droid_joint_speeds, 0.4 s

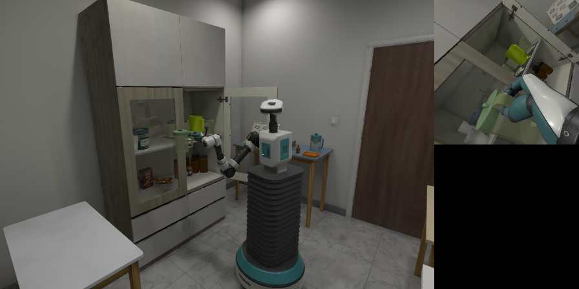R joints 44 9 122 96 91 -68, 476 -431 1243, 60 -80 9, -80 -60 0, 9, tips 13 32 124, 23 51 124, 6 60 126, -10 42 56, -22 42 51. Torso joints 299. Base. Camera 1272 1121 1558, -54 -81 -23, -83 56 -1

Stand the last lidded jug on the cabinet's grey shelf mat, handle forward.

[0.00, 0.00, 0.00, 0.00, 0.00, 0.00, 1.00, 0.000, 0.000, 0.000, 0.000, 0.000, 0.000, 0.000, 0.000, 0.000, 0.000, 0.000, 0.000, 0.000, 0.000, 0.000, 0.000, -0.099, 0.072, -0.123]
